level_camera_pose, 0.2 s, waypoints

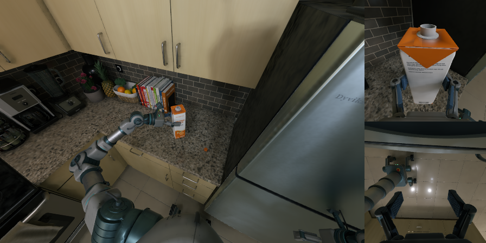R 468 617 -21, 0 100 0, 94 0 -34, 96. L -32 511 494, 91 30 28, 29 -1 -96, 66. Base. Head 20 47. Camera 809, 0 73 68, 100 0 0
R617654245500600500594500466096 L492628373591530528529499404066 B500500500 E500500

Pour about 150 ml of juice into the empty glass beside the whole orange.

L492627373591530528529500404060
